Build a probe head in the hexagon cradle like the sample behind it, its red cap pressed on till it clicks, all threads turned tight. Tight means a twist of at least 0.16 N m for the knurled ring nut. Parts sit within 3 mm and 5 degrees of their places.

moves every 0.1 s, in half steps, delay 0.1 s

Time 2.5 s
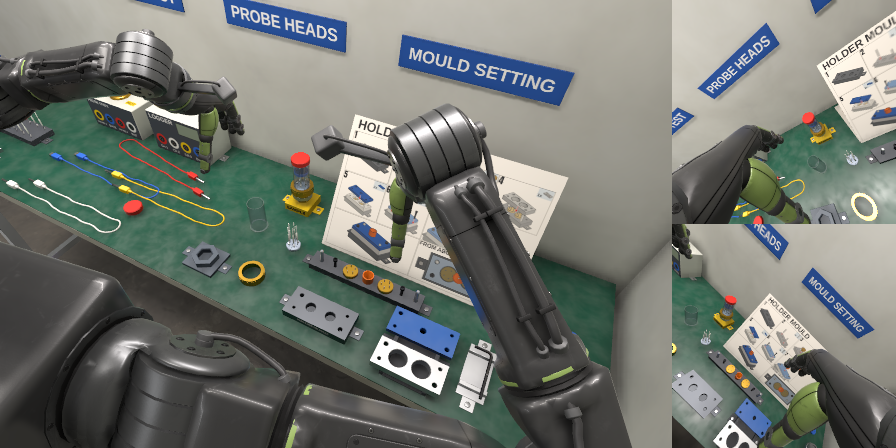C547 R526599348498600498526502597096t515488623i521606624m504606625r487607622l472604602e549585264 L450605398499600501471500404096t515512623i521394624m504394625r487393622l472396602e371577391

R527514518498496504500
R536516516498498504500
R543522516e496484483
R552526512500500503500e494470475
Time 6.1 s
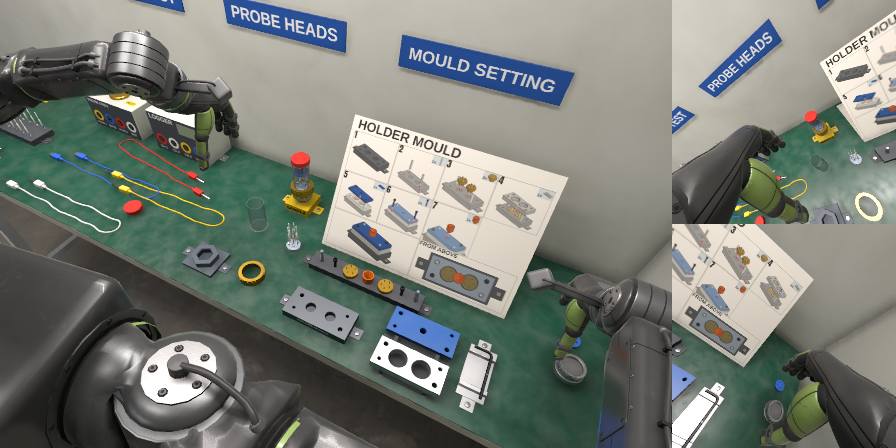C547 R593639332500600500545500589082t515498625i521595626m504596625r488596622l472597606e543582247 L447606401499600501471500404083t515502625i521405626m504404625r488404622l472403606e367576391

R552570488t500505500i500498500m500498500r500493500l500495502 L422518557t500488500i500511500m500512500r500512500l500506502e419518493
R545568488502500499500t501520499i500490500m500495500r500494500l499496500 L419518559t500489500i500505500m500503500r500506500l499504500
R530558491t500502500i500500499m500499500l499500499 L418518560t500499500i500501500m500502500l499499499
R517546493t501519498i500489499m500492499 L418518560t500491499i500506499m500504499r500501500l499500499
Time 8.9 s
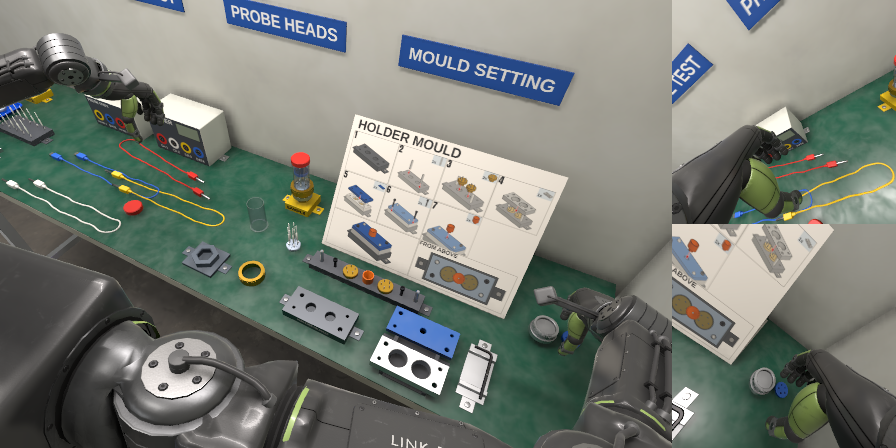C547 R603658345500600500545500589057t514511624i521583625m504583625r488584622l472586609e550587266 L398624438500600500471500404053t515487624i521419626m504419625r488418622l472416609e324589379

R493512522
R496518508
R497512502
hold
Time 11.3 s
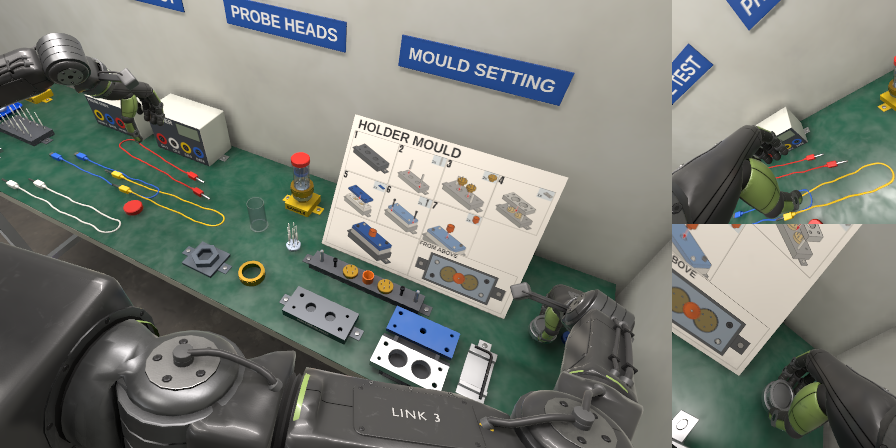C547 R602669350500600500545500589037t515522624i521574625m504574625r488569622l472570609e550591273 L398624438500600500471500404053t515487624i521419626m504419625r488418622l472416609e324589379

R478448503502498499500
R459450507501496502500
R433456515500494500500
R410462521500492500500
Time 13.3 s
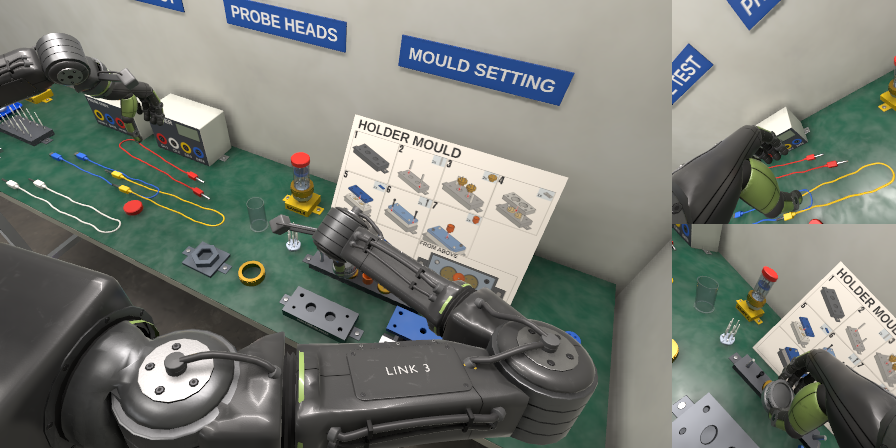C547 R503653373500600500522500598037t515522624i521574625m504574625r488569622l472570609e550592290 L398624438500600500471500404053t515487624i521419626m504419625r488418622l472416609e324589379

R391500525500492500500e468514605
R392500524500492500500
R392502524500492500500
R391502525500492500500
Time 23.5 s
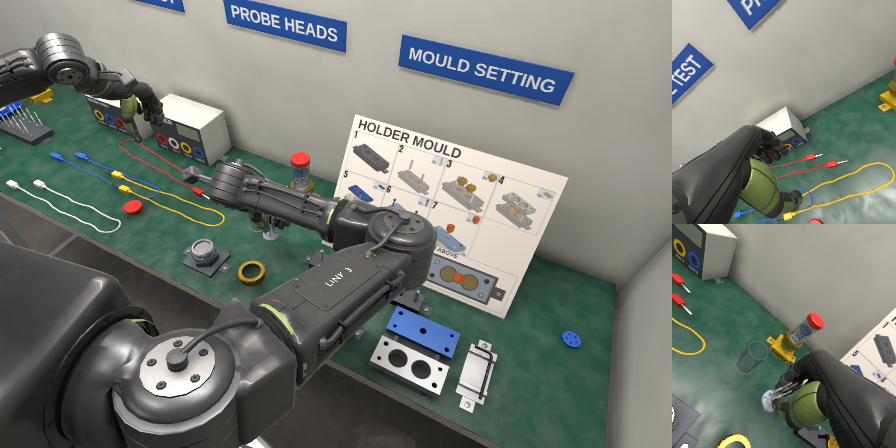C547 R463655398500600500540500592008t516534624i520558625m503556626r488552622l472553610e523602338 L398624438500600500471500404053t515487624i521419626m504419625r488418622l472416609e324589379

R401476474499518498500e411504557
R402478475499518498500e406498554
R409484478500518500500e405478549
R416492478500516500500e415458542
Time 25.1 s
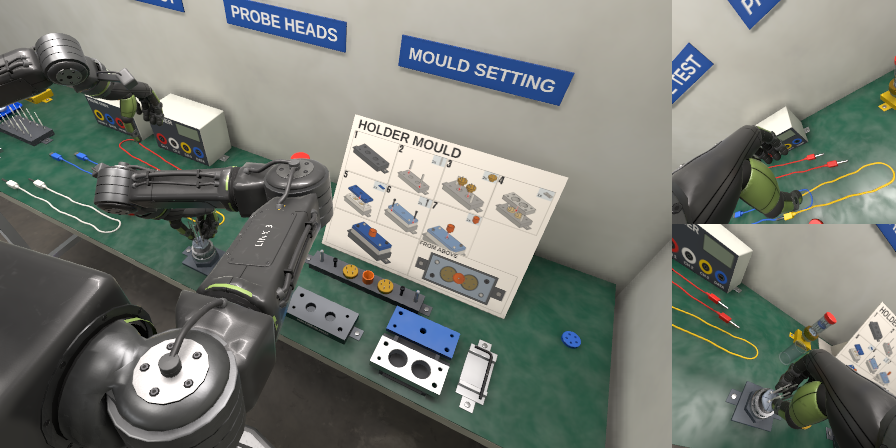C547 R429655391500600501559499581008t515534624i520557625m504556625r488552622l472553610e489596357 L398624438500600500471500404053t515487624i521419626m504419625r488418622l472416609e324589379

R502508496
R502506499500498500500
R502504499
R502504499
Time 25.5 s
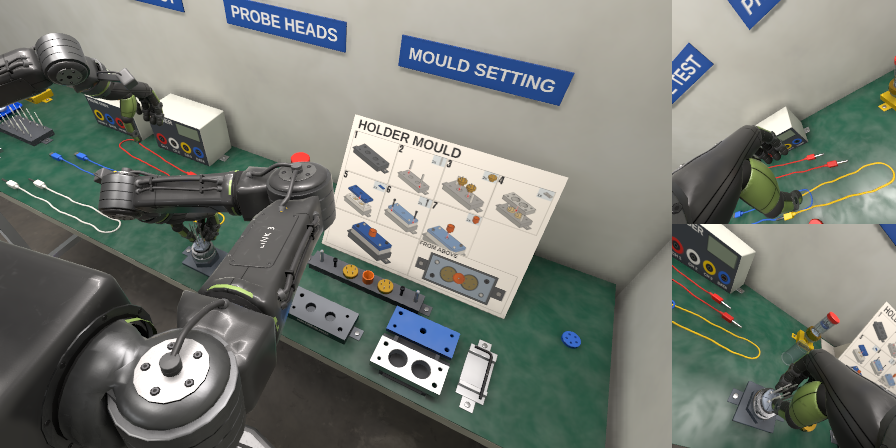C547 R429657391499600502557499582008t515534624i520557625m504556625r488552622l472553610e490597356 L398624438500600500471500404053t515487624i521419626m504419625r488418622l472416609e324589379

R502506496
R502506496
hold
R500498497
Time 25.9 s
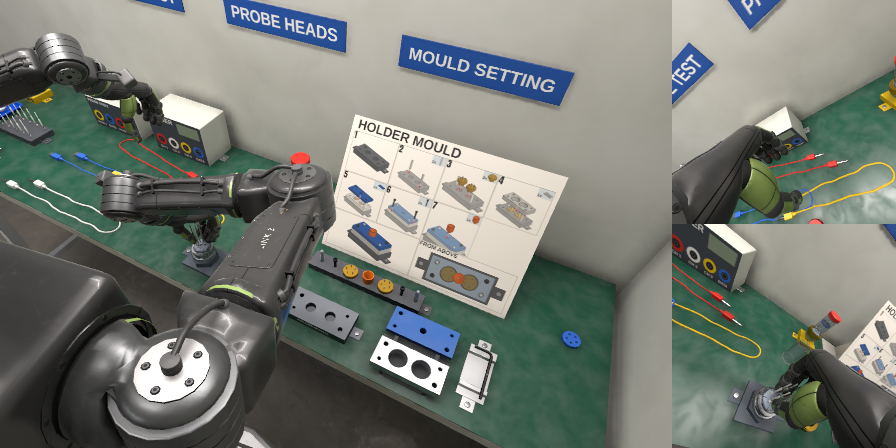C547 R430658391499600502557499582008t515534624i520557625m504556625r488552622l472553610e490598356 L398624438500600500471500404053t515487624i521419626m504419625r488418622l472416609e324589379

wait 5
Rt500506498i500497499m500498499
R502500499t500501500i500499500m500499500
Rt500498500i500502500m500502500r500502500l500502500
Rt500496500i500504500m500504500r500505500l500505500
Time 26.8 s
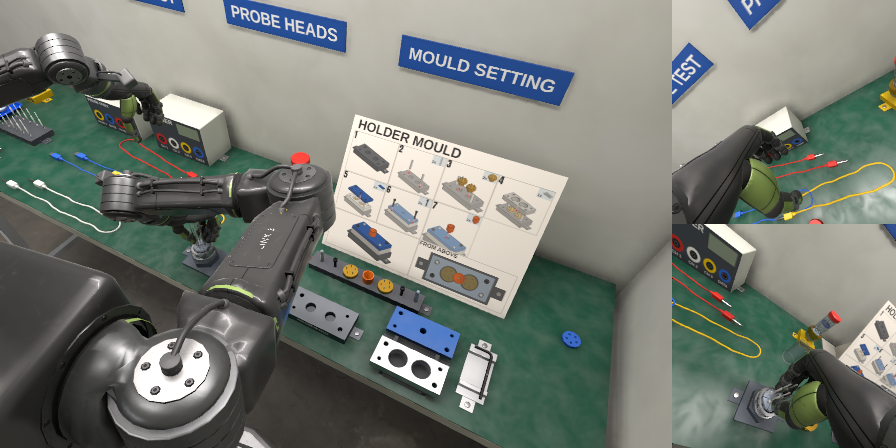C547 R429658391499600502557499582009t515533624i521558626m504556625r488552622l472553610e490598356 L398624438500600500471500404053t515487624i521419626m504419625r488418622l472416609e324589379

Rt500494500i500507500m500509500r500511500l500510500
Ri500506500m500509500r500512500l500512500
Rt500499500m500505500
Rm500501500
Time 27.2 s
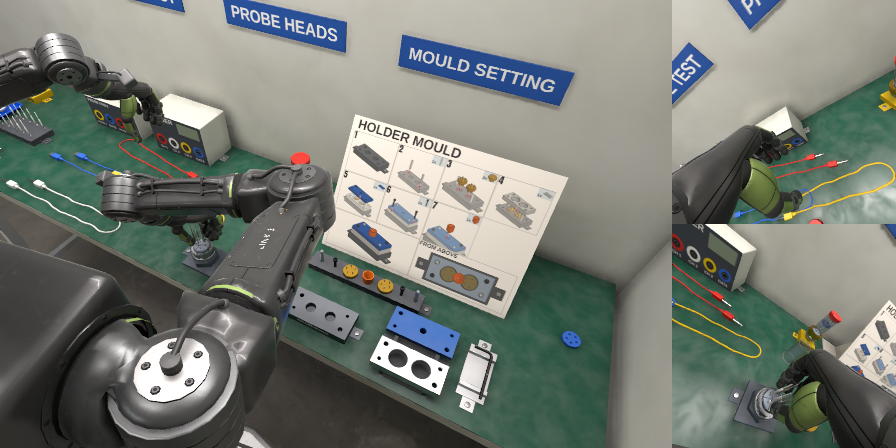C547 R429658391499600501557499582023t515527624i521565625m504565625r488563622l472565610e490598356 L398624438500600500471500404053t515487624i521419626m504419625r488418622l472416609e324589379

R500494497
R500480497
R500462497
R503448498
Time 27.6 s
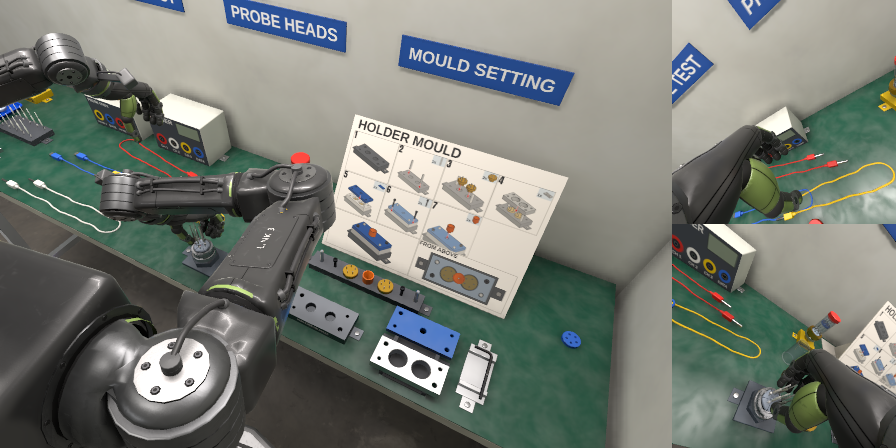C547 R429655391499600502557499582022t515529624i521565625m504565625r488565622l472567610e490596356 L398624438500600500471500404053t515487624i521419626m504419625r488418622l472416609e324589379

R503442498
R500446497e501456504
R500456497e496444505
R500472497
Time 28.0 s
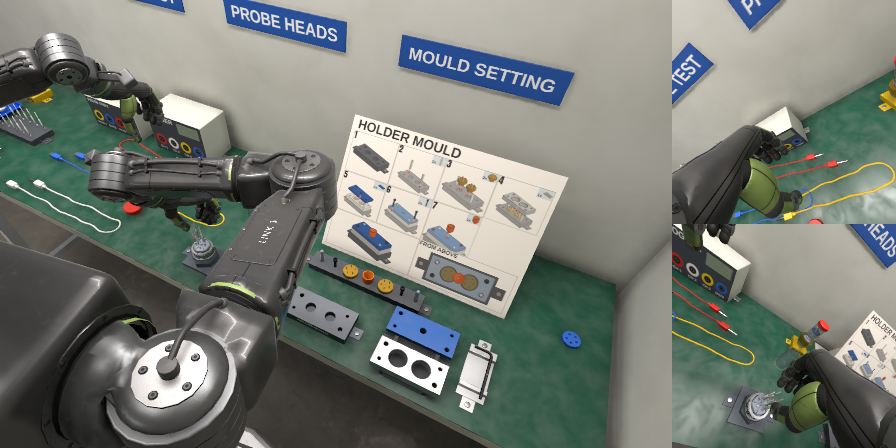C547 R430644391499600502557499582022t515529624i521565625m504565625r488565622l472567610e491587357 L398624438500600500471500404053t515487624i521419626m504419625r488418622l472416609e324589379

hold
hold
hold
hold
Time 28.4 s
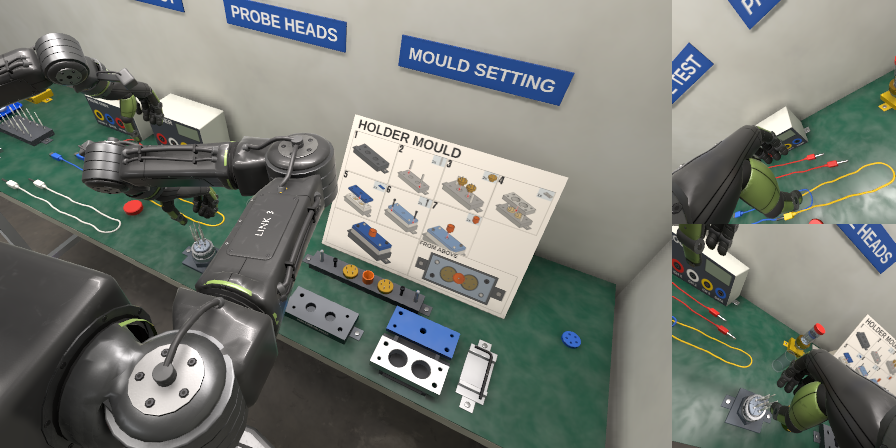C547 R430642391500600502557499582022t515529624i521565625m504565625r488565622l472567610e491586357 L398624438500600500471500404053t515487624i521419626m504419625r488418622l472416609e324589379

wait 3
Rt500499500i501502500m500499500
Rt499490502i499512502m500492494r500495497l500499499
Rt499476502i497526502m501479476r501482485l503488494
Rt500466500i495534499m502479459r502476467l507473478
Rt501470497i496527496m502489463r502481453l507474460
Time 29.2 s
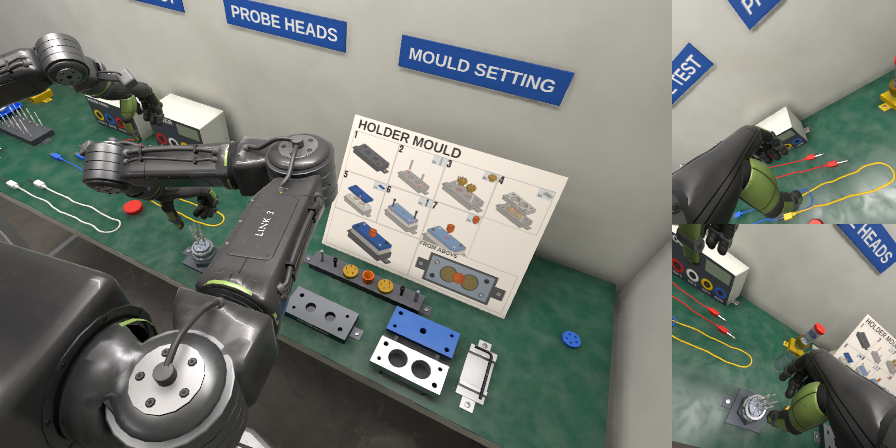C547 R430642391500600502557499582047t514506627i518592628m505544600r489547604l476552601e491586357 L398624438500600500471500404053t515487624i521419626m504419625r488418622l472416609e324589379

Rt501482496i497514496m501500476l503486461
Rm500501489r500500481l500498477
Rt500497499l500501492
Rr500501496
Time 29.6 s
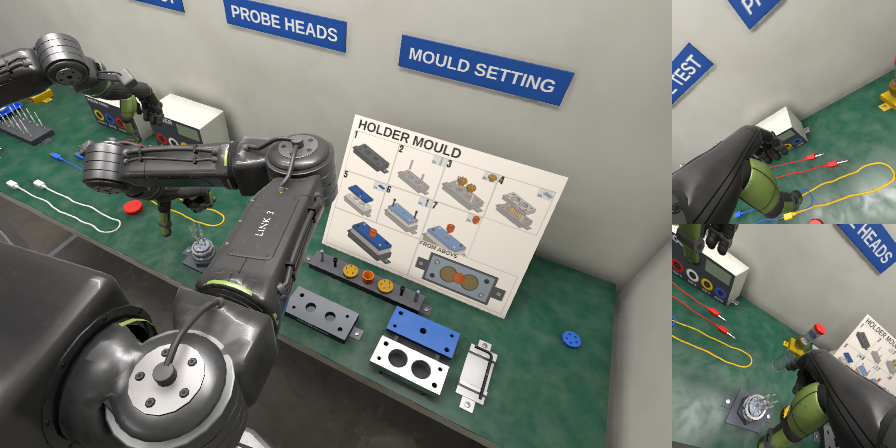C547 R430642391500600502557499582070t515488623i515603625m506543575r490539568l479538563e491586357 L398624438500600500471500404053t515487624i521419626m504419625r488418622l472416609e324589379

Rm500500499r500500498l501500498
Rr500501499
hold
Rl500500499
hold
Rl500501499
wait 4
R519496492t500514502i500490501
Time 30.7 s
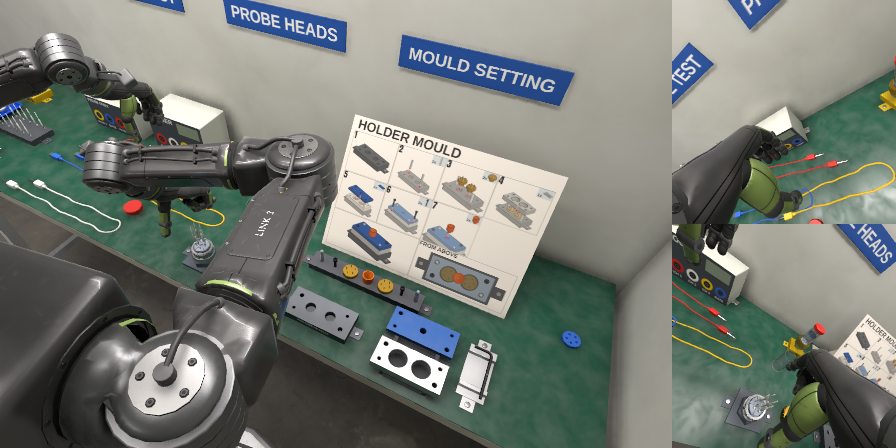C547 R430642391500600502557499582071t515488623i515603625m506543574r490540566l479539560e491586357 L398624438500600500471500404053t515487624i521419626m504419625r488418622l472416609e324589379

R540494487t500516500i500488501
R568492482t500514498i500488499
R589492477t500509493i500490491e583488469
R604494474t500511486i500488483e594488456
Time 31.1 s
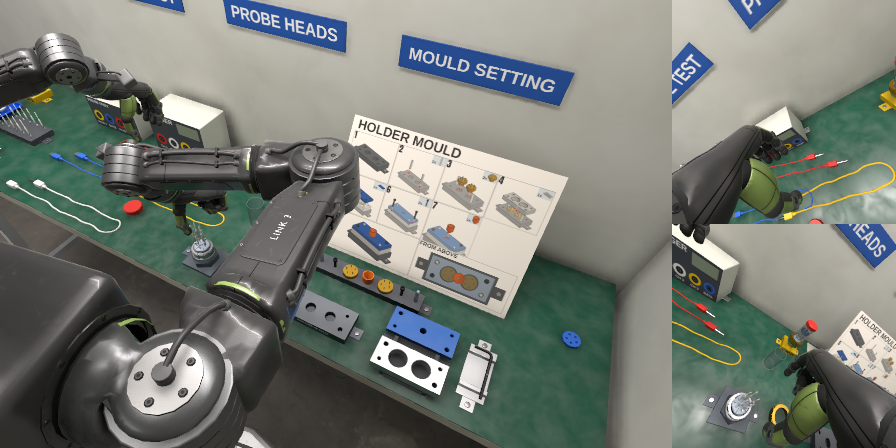C547 R440641388499600502557499582047t515504623i515589625m506543574r490540566l479539560e499586355 L398624438500600500471500404053t515487624i521419626m504419625r488418622l472416609e324589379

R607496472t500510485i501490484e596492445
R607498472500502500500t500505495i500500499l500500499e595494436
R607498472t500505497i500498500m500500498r500500498l500500498e591496427
R610500472t500499500i500500499m501500500r500499500l500500499e590492415
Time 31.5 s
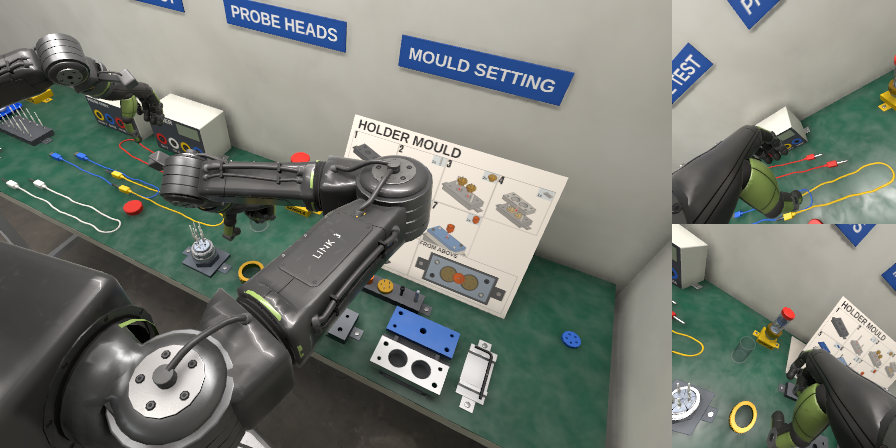C547 R463641383499600502558499582032t516515610i515580612m506543574r490540566l479539560e520584343 L398624438500600500471500404053t515487624i521419626m504419625r488418622l472416609e324589379

R610502472t500502499i501496496m500500499r500500499
R608502473t500503499i501495497m500500497r500500497l501501498
R609506470t500505499i501495498
R609504470t501507496i501494497m500500497r500500497l501501497
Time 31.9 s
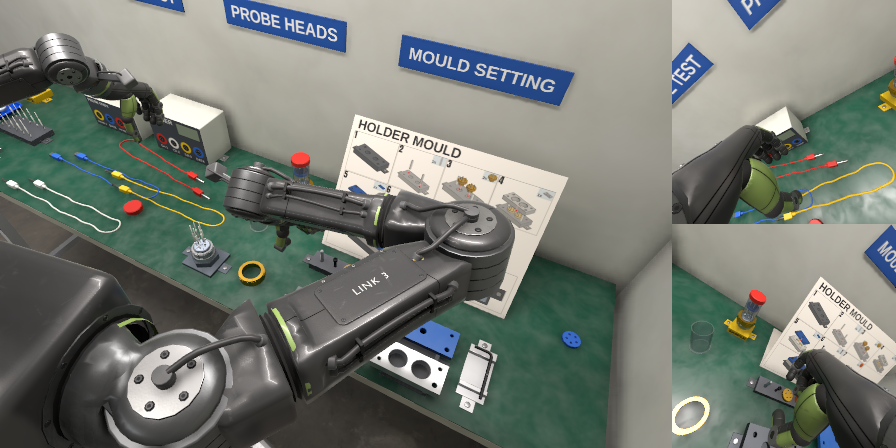C547 R487642377499600502558499582026t516518609i516574608m506544571r490540564l479540558e538583323 L398624438500600500471500404053t515487624i521419626m504419625r488418622l472416609e324589379

R609506470t500498498i499503500m500500503r500500502l500500502e545498386
R610506472499502498500m500500504r500500502l500500502
R608506473i499505501
R607508472r500500502l500500501
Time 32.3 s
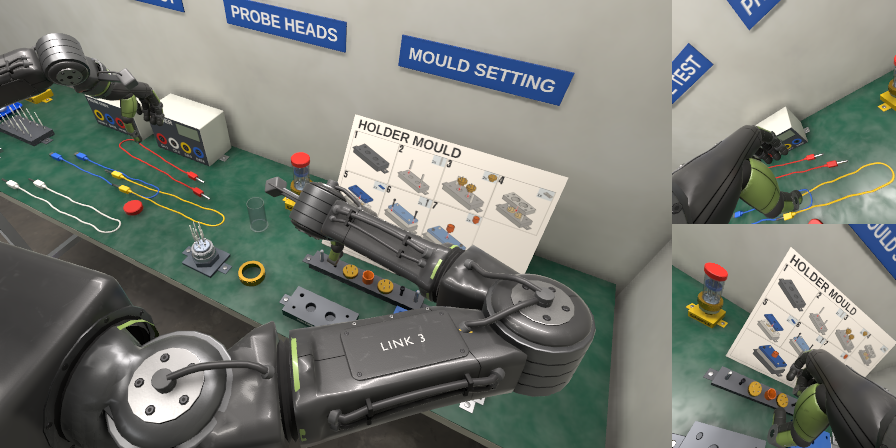C547 R511643371499600501558500581026t516518607i516576608m506543574r490540564l479540558e549583298 L398624438500600500471500404053t515487624i521419626m504419625r488418622l472416609e324589379

R607510472
R607510472l500499501
R605510473
R605512473
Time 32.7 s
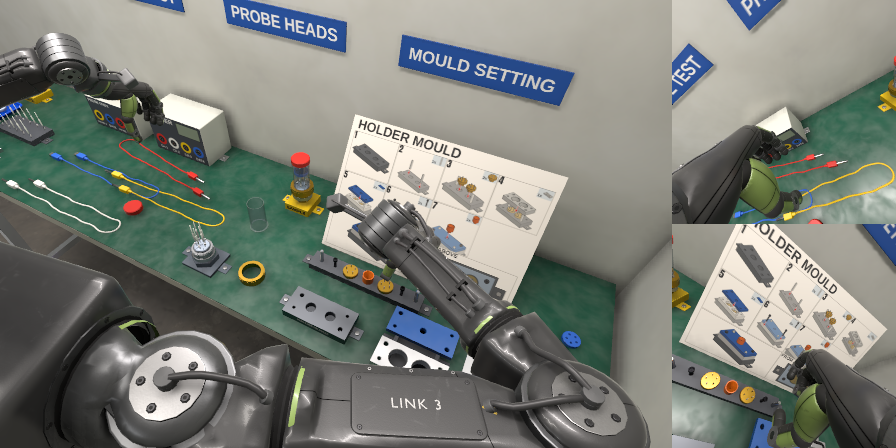C547 R534646366499600501558500581028t516517607i516577608m506543574r490540566l478539559e551585277 L398623438500600500471500404053t515487624i521419626m504419625r488418622l472416609e324589379

R605512473
R604514471
R604516471
R605516473502502499500
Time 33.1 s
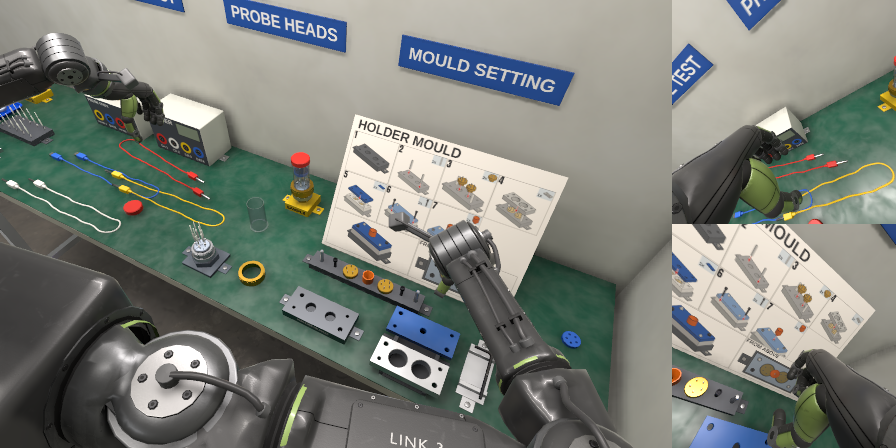C547 R558650360499600501558500581028t516517607i516577608m506543574r490540566l478539560e549586265 L398624438500600500471500404053t515487624i521419626m504419625r488418622l472416609e324589379

R604518474
R603520472
R601522473499500498500
R599522475
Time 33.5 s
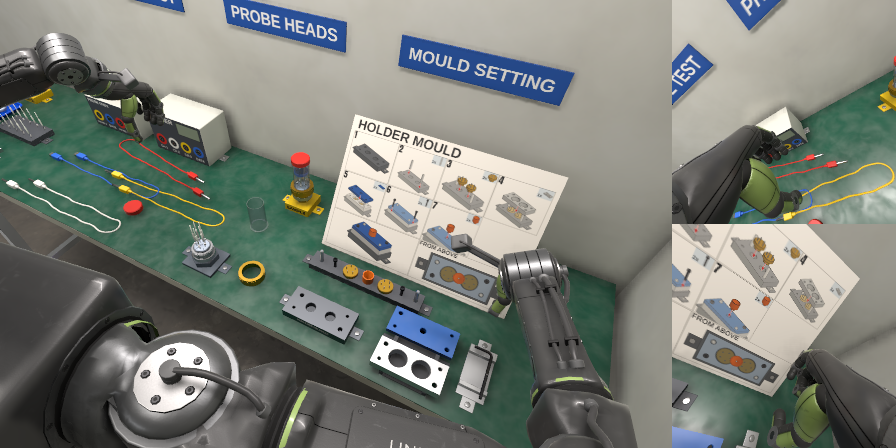C547 R581655355499600501559500581028t516517607i516577608m506543574r490540566l478539560e549586262 L398624438500600500471500404053t515487624i521419626m504419625r488418622l472416609e324589379

R599526475
R601532473e509506540
R597538474e508508553
R587542478500502497500e506518561
